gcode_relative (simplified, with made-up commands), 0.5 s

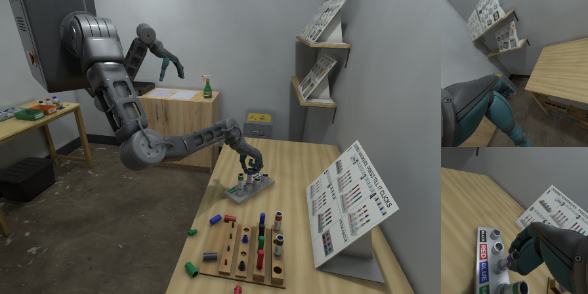R 497 -435 118, 0 0 -100, 81 -59 0, 13, tips 14 32 124, 24 59 125, 6 62 125, -11 43 55. L 454 70 421, 0 0 -100, -100 0 0, 96, tips 15 12 123, 21 -106 124, 4 -106 125, -13 -107 122. Camera -189 -1026 669, 59 67 -44, 76 -65 2

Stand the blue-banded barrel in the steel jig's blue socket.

T1 G91 G1 X0.0 Y0.2 Z-2.8 A0.0 B0.0 C0.0 S0.2
T1 M100 (thumb) 1.4 0.1 -0.5
